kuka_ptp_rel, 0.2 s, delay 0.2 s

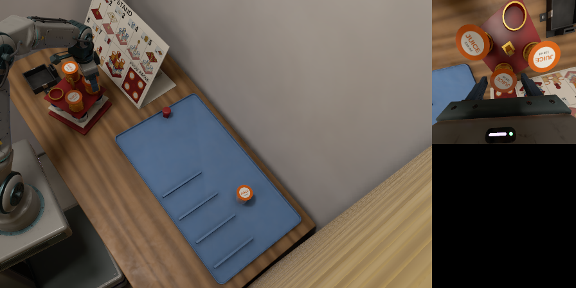R joints -48 28 -11 106 7 47 35, 439 310 177, 1 0 -100, 2 100 0, 75. Torso joints 542. Base. Camera 262 -564 1330, 33 34 -88, 84 -52 12

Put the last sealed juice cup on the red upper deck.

PTP_REL {A1 0.61, A2 -2.05, A3 -0.35, A4 -1.14, A5 -0.58, A6 3.17, A7 -0.47}
